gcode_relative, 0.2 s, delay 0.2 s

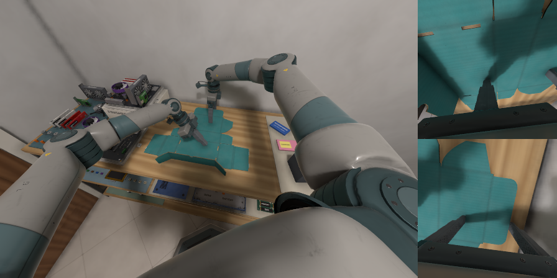R 755 -337 15, -3 1 -100, 82 -58 -3, 128. L 553 -196 19, -32 -45 -83, 82 -58 0, 0. Base. Head -24 50. Camera 126 -32 607, 58 -26 -77, -40 -92 0

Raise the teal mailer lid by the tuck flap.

T1 G91 G1 X-0.8 Y0.6 Z8.3
